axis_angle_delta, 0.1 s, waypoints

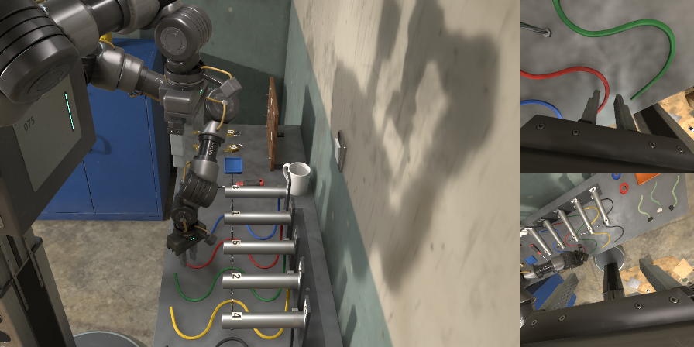R 453 -65 621, 0 0 -100, 0 -100 0, 110. L 359 161 28, -1 1 -100, -55 -83 0, 26. Camera 677 -771 1133, -10 78 -62, 98 17 5

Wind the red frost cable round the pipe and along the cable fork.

right position: 0.0 0.1 0.0
left position: 0.0 0.0 -0.9; rotation: -0.56 -0.80 -0.22 0.1
